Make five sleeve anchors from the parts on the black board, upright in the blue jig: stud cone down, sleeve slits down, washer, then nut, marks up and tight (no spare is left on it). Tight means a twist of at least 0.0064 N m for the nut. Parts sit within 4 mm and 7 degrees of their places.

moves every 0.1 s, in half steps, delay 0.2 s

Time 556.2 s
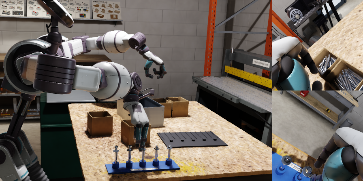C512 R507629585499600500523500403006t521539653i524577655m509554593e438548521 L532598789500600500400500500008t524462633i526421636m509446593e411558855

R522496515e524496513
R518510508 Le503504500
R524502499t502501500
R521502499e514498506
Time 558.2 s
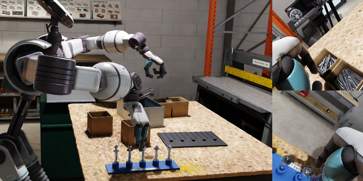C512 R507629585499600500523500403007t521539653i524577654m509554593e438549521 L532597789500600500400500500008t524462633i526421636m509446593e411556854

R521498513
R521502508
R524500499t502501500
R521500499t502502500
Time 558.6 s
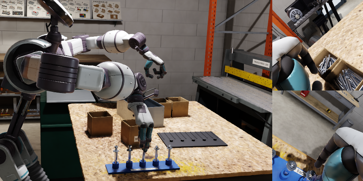C512 R512629587499600500523500403009t520537654i524578655m509554593e442547523 L532598790500600500400500500008t524462633i526421636m509446593e411556854

R515500508t502503499
R503500527
R492500541t500501500
R481498532e517494509
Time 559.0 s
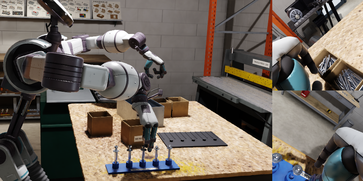C512 R515629588499600500523500403007t522539653i524578655m509554593e444547524 L532597789500600500400500500008t524462633i526421636m509446593e411556854

R475500515t499499500e501494501
R477500496
R482498490
R482504492i500499499
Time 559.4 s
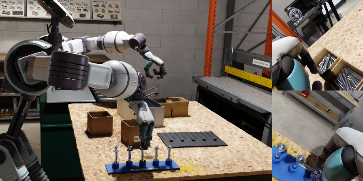C512 R511629593500600499523500403007t522539653i524578655m509554593e448546526 L532598790500600500400500500008t524462633i526421636m509446593e411557854

R482500501
R483498499
R483500494i500497499
R488500493
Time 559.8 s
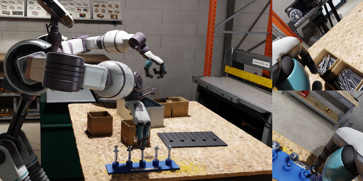C512 R507629592500600500523500403008t521538653i523579655m509554593e444547524 L532598789500600500400500500008t524462633i526421636m509446593e411556854

Ri500499500
hold
hold
Ri500501500
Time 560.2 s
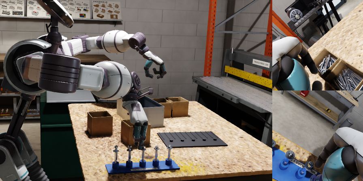C512 R505629591500600500523500403007t521539653i524577654m509554593e442548523 L532597789500600500400500500008t524462633i526421636m509446593e411556854

hold
R503500486
R508500465
R512502464
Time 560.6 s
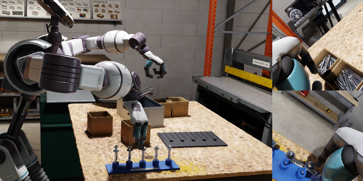C512 R506629590499600500523500403007t521538653i524577654m509554593e442548523 L532598790500600500400500500008t524462633i526421636m509446593e411556854

R520502481
R523500501e514490506
R521500513500500500500
R521498511
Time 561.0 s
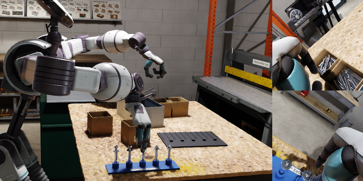C512 R509629586499600500523500403007t521538653i524578654m509554593e440548522 L532597789501600500400501500008t524462633i526421636m509446593e411557854

R523496501
R520502498t502502500
R518502505
R509502522
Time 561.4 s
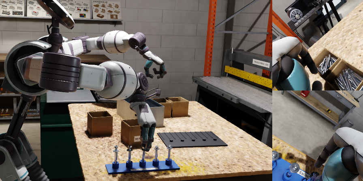C512 R513629587499600500523500403009t521536653i524578654m509554593e443547524 L532598790500600500400500500008t524462633i526421636m509446593e411558855

R496500539t501502500
R485498536t500501500
R477500519t499500500
R475502499e488500493
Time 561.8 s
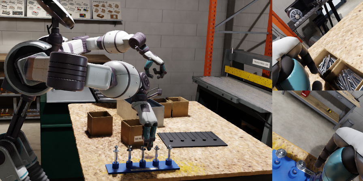C512 R513629593499600500523500403006t522539653i524578654m509554593e448547526 L532598789500600500400500500008t524462633i526421636m509446593e411558854

R481500488e483496494
R483500491
R482502501
R480506499i499498500
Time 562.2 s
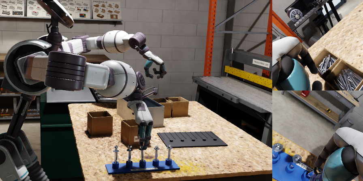C512 R510628592500600500523500403007t521539653i524579655m509554593e446546525 L532597789501600500400501500008t524462633i526421636m509446593e411557854

R483498494i500497500
R489498477i500496500
R501500460i500499500
R512502464
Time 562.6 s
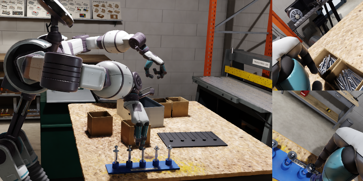C512 R506629590499600500523500403006t521539653i523577655m509554593e442548523 L532598790500600500400500500008t524462633i526421636m509446593e411556854

R520500481i500501500
R523500501
R521500513
R521500511
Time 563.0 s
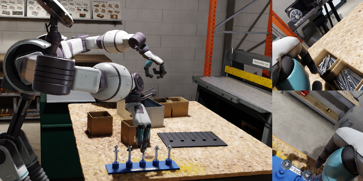C512 R509629585499600500523501403006t521539653i524577655m509554593e439549522 L532597789500600500400500500008t524462633i526421636m509446593e411556854

R523498501t502500500
R523500498t502501500e514488509
R520500503e518488510 Le500506500
R509500522t501503500
